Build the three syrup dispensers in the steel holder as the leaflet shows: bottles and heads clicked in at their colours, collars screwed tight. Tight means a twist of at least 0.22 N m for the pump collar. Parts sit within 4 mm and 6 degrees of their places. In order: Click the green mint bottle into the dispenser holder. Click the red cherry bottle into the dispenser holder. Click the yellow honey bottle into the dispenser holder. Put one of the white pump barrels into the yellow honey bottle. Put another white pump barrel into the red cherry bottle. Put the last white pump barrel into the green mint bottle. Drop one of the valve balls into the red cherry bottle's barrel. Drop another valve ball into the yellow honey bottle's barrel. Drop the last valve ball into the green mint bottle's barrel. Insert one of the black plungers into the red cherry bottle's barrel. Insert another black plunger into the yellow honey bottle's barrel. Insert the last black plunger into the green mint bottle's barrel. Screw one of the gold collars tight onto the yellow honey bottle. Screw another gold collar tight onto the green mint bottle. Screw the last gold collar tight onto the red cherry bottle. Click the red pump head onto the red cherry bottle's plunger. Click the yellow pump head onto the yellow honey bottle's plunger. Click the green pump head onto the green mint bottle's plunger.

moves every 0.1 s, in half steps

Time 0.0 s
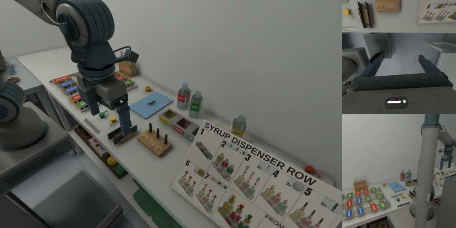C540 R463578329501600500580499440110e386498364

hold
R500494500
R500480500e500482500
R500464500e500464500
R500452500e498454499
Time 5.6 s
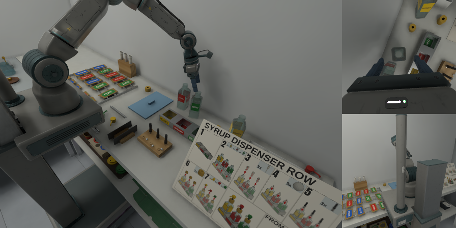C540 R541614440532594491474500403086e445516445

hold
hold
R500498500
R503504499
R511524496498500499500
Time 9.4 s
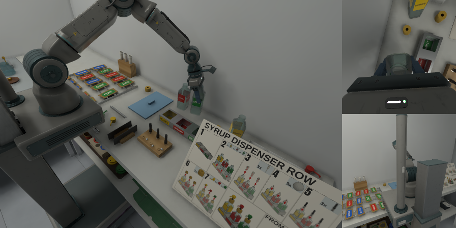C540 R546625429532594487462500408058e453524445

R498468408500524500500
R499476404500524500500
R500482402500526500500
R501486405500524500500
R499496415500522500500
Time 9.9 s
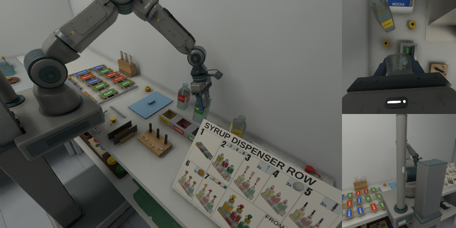C540 R546620403528594480442501419058e456521437

R499506428498518499500
R499516451498514499500
R500522473500510500500
R498514490
R499504497
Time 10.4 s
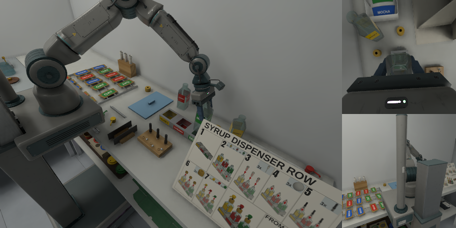C540 R546623391526594477433500426058e460524433

hold
hold
hold
hold
R500512500
R500526500
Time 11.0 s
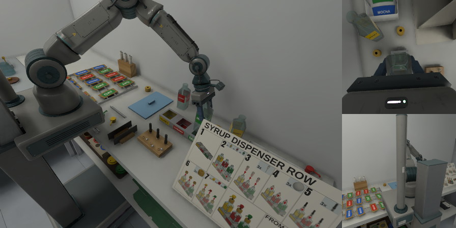C540 R546624391526594477433500426058e461524433

R500528500499502502500
R500524500
R500522500500500500500
R498522499
R498524499
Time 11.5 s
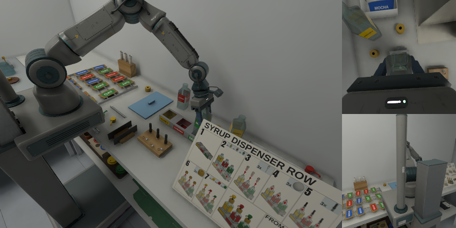C540 R546632391525594477432500426058e463528433

R500524500
R500514500
hold
R497498501
hold
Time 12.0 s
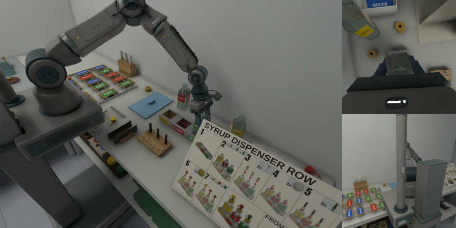C540 R546635391525594477432500426058e465530433

hold
hold
R500510500
R500522500e509516504
R500526500e509520504
R500524500
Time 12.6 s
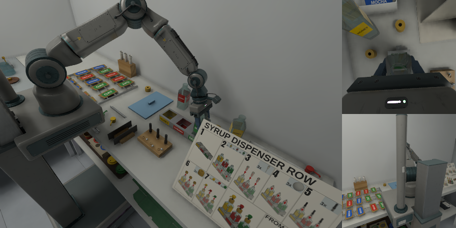C540 R546639391526594477432500426058e466533434

R497524501
R499530502
R499532502
hold
hold
R499518502
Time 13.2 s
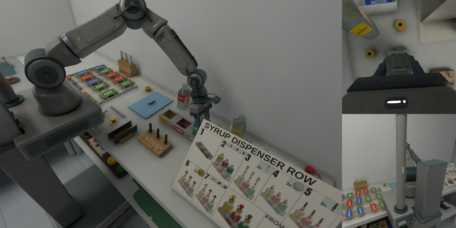C540 R546639391526594477432500426058e466533434

R497506501
R498500499
R498496499
R498494499
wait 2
R499494502499500502522
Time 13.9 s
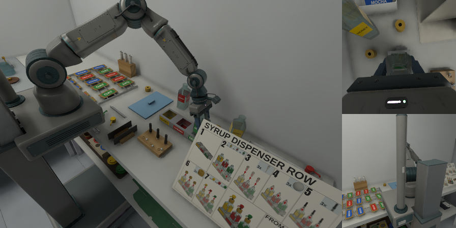C540 R546639391526594477432500426058e466532434

hold
hold
R500502500502500501500
R500488500
R498464499
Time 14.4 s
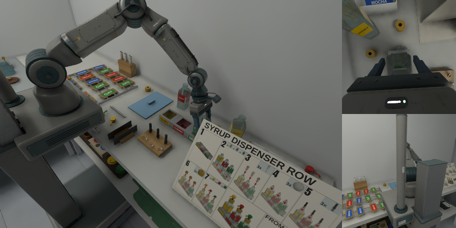C540 R546637391525594477432500426080e465531433

R497436507
R494414517500498500500
R489406537500496500506
R481414558
R475436579499496502500
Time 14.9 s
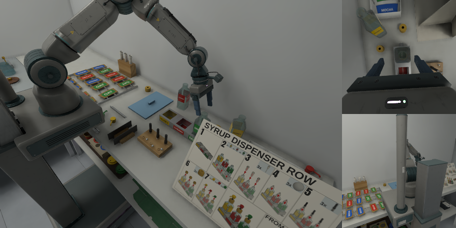C540 R543616399526594478434501425086e455520437

R473460594497494501500
R471480602498494499500e449492555
R467492606500494500500e452500555
R467500606500494500500e453502548
R468500604500494500500e454506545
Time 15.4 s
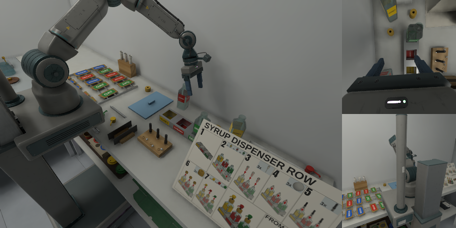C540 R535610426527594479438500421086e441517450

R469500607500492500500e455508543
R469498607500492500500e456510541
R470500601500494500500e460512538
R471506593502494501500e467514533
R477516571
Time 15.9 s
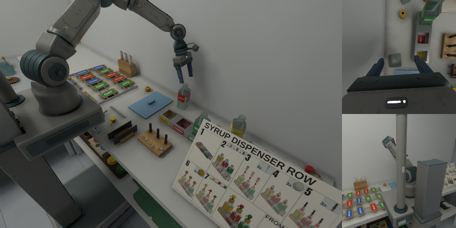C540 R527611454528594481443500418086e429520461

R486526542500498500500
R495526520500498500500
R499514506
hold
hold
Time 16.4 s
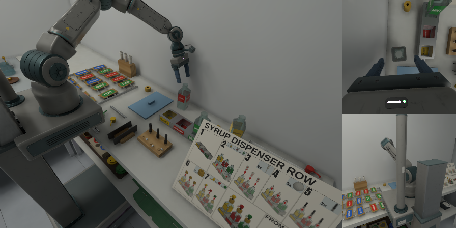C540 R525615459529594481444500417086e428523464

hold
R509518495
R516538490
R519554487
R520562485
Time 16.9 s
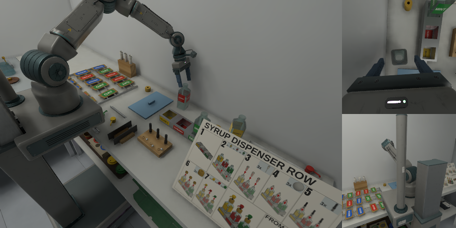C540 R528622458528594481444500417086e433527464

R516562490
R512558494
R504550497
R501540498
R498532499
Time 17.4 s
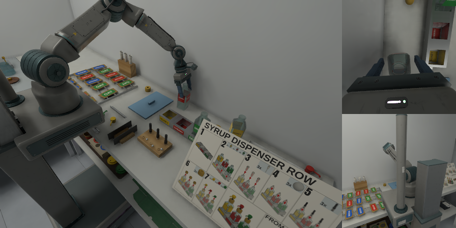C540 R530636456528594481444500417086e439535465

R500522500
R500514500
R500508500
hold
hold
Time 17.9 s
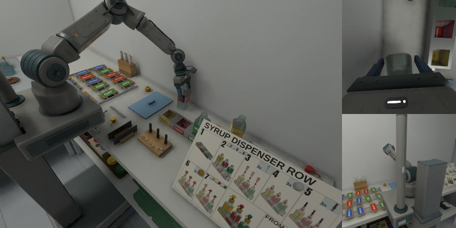C540 R530640456529594481444500417086e440537466

R500500500500502500460
R500500500500502500460
R500500500500500500460
R500498500500500500490
R500498500500500500490
R500498500500500500490
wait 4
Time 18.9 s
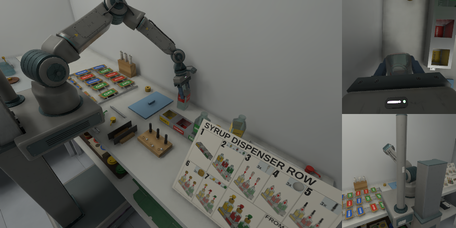C540 R530640456528594481444500417058e440537466

R499478497
R499456493500502500500
R498440472500504500500
R497434450500506500500
R497440428500506500500
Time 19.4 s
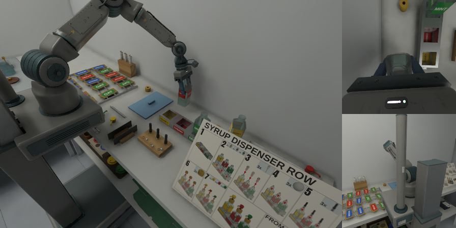C540 R530627449528594480441500419058e438529462

R494454415500506500500
R494468406500508500500e507464468
R495476404500508500500
R494484402500508500500
R493488404500508500500
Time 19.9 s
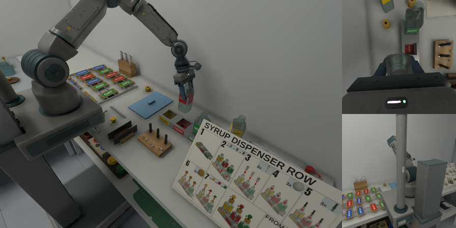C540 R528621423527594478436501423058e440519453

R493498412500506500500
R495506427500506500500
R497516450
R498520472499504502500
R499514488
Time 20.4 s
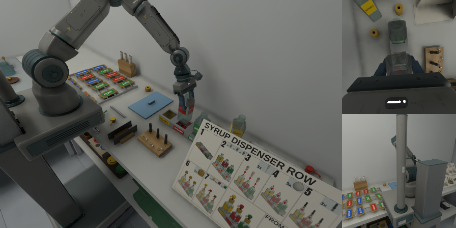C540 R527624409525594477432500426058e445516445

hold
hold
hold
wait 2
R500510500
R500522500
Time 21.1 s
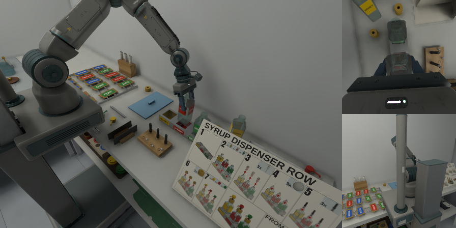C540 R527625409525594477432500426058e446517445

R500528500
R500524500
R499522497
R500522500
R499526502
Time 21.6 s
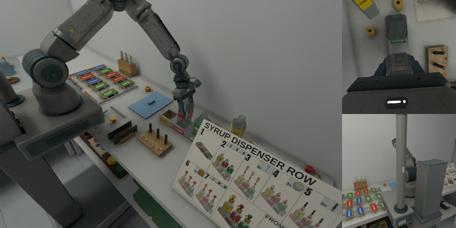C540 R528632408525594477432500426058e449521445

R500524500
R498514499
hold
hold
hold
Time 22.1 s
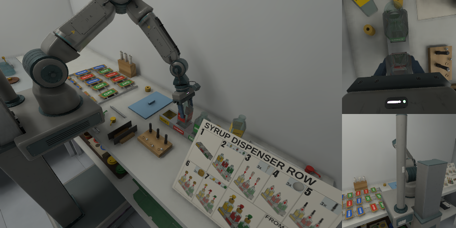C540 R527636409525594477432500426058e451522445

R500510500
R500522500
R500526500
R500524500
R499524502
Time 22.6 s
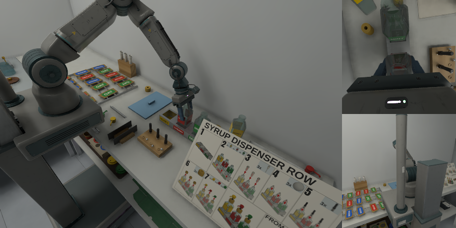C540 R528639408525594477432500426058e453524445

R501530503500500500500
R499532502
hold
hold
R500518500
R500506500
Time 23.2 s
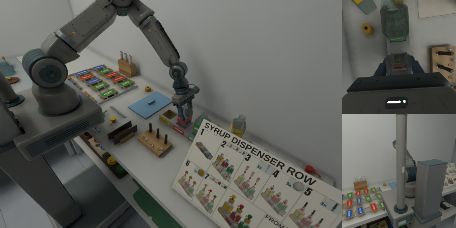C540 R528639408526594477432500426058e453524445

R500500500
R500498500
R500496500
R500494500
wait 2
R500496500500500500522
hold
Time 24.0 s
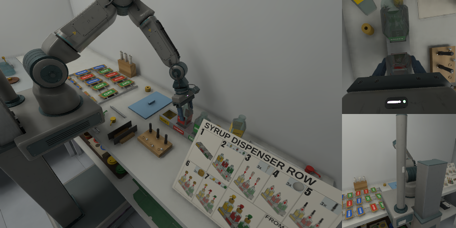C540 R528639408526594477432501426077e453524445

hold
hold
R500490500
R500468500500498500500
R507442499498494499506
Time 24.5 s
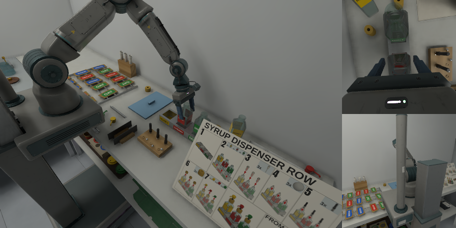C540 R528634408526594477433501426081e451522445

R520422496497488496500
R538416490497486496500e482470487
R555420482497486496500
R569432480495484496500
R582444477496482494500
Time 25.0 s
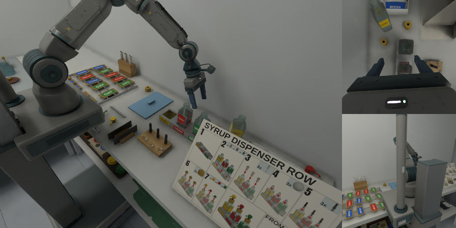C540 R541613405533592478444500417086e449515440

R590454474496482494500
R595464472496484494500
R597472473496484494500
R597478473497482492500
R598486471497482492500
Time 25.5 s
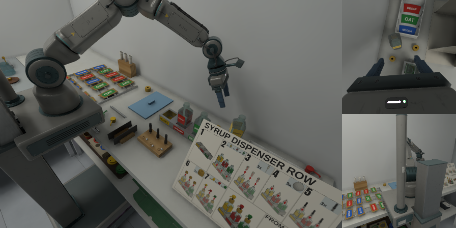C540 R567605397541589481458500409086e461522429

R600496472499482493500
R591512477499482493500
R576532481499484493500
R551542487498488495500
R527544495500492496500
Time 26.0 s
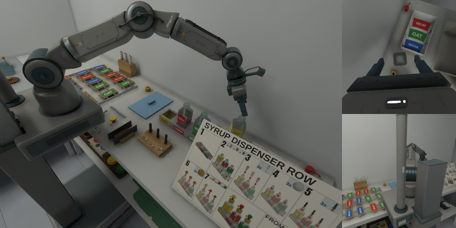C540 R587611392547587486471500404086e475536417

R511530501500496496500
R502514501499498497500
hold
hold
hold
R506526496
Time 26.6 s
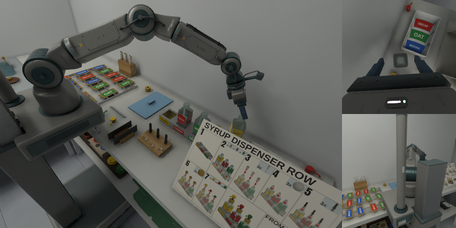C540 R587614392549586486472500404086e476539416

R514552493
R516574490501500503500
R514576493
R507570495
R503558499
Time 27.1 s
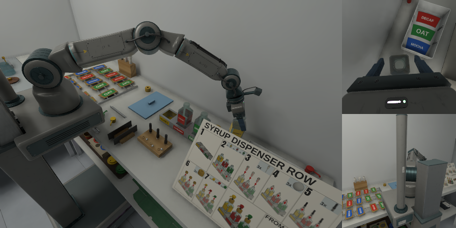C540 R591631390548587486472500404086e481551413

R500544500e506530505
R500530500
R499518502
R500508500
R500504500
